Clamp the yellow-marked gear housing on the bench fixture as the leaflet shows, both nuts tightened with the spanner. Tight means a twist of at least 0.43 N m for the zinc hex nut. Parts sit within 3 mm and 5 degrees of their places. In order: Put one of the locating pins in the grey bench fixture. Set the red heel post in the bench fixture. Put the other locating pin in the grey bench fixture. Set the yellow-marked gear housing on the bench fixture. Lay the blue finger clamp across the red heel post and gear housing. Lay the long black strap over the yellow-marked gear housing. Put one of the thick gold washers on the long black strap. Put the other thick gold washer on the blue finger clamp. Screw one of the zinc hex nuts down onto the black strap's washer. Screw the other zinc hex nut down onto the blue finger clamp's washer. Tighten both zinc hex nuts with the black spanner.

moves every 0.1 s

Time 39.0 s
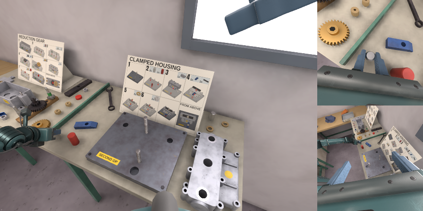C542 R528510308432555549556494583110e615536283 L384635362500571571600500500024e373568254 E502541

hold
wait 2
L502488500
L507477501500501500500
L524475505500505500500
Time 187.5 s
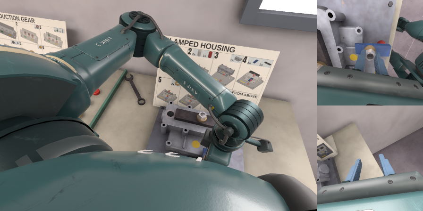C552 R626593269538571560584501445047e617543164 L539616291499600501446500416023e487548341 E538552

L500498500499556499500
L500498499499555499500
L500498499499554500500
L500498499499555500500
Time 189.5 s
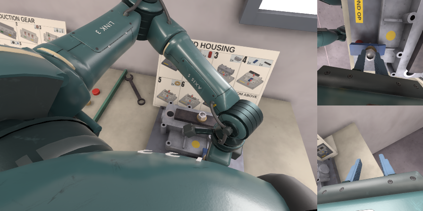C552 R626593269538571560584501445047e617543164 L540616290500600500543500590024e490536340 E538552

hold
hold
hold
L500500500500496501500
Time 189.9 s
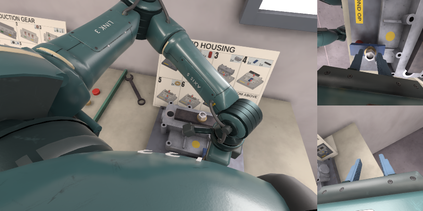C552 R626593269538571560584501445047e617543164 L539616290501600500543500590035e490535341 E538552

L500500500500478501500
L500500500500458500500
L500500500501447500500
L500500500500445501500
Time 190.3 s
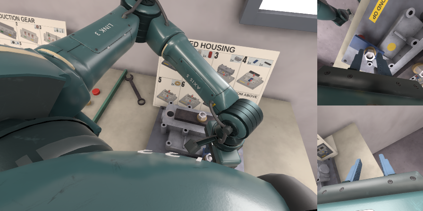C552 R626593269538571560584501445047e617543164 L539616290500600500493500600035e490537341 E538552

L500500500500444500500e500505499
L500500500500444500500
L500500500500445500500
L500500500500445501500
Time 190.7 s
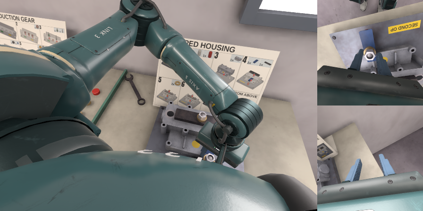C552 R626593269538571560584501445047e617543164 L539616290500600499417500556035e489540341 E538552

L500500500500445501500
L500500500501444500500
L500500500501444500500e498507500
L500500500500445500500
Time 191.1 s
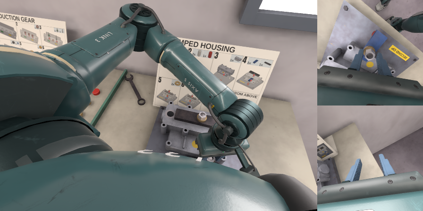C552 R626593269538571560584501445047e617543164 L539616290500600500402500479035e488544341 E538552

L500500500500445500500
L500500500500445500500e498506500
L500500500500445500500
L500500500500445501500
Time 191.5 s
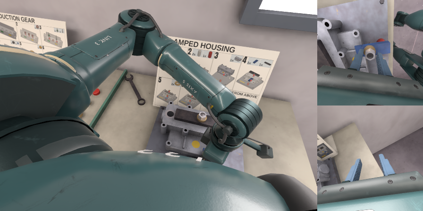C552 R626593269538571560584501445047e617543164 L539616290500600499447500415035e486547342 E538552

L500500500500445501500
L501500500500444500500
L500500500501444500500
L500500500501446501500
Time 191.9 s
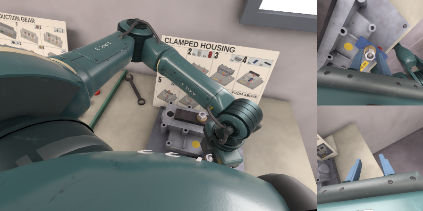C552 R626593269538571560584501445047e617543164 L539616290500600500525500403035e485551341 E538552

L500500500500445501500e498508499
L500500500500445500500
L500500500500445500500
L500500500500445500500
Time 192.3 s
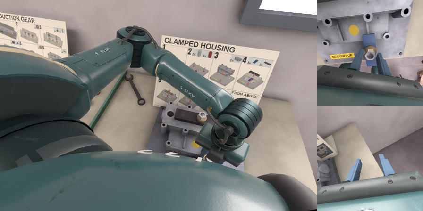C552 R626593269538571560584501445047e617543164 L539616290500600499588500452035e484556341 E538552

L500500500500445500500
L500500499500449501500e499508498
L500500500500468501500
L501500500500487500500
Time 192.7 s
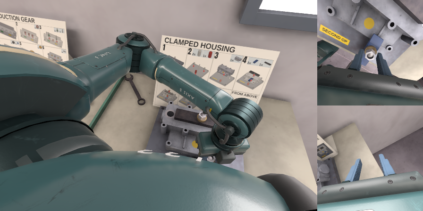C552 R626593269538571560584501445047e617543164 L539616290500600499600500508035e483559340 E538552

hold
hold
L500500500501502500465
L500501500
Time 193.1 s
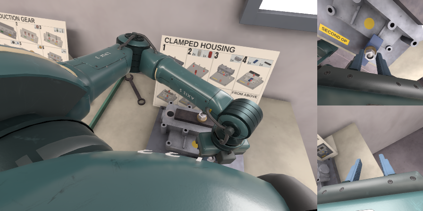C552 R626593269538571560584501445047e617543164 L539616290500600500600500508028e483559340 E538552

hold
L500501500500505500500
L500501500500523500500
L500501500500543500500
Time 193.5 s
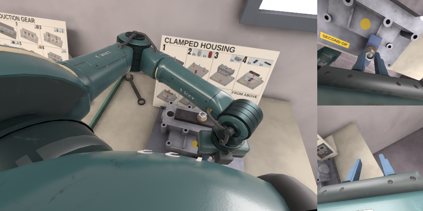C552 R626593269538571560584501445047e617543164 L539616290500600500599500485023e483558340 E538552

L500501500500553500500
L500501500500555500500
L500501500500555500500
L500501500500556500500
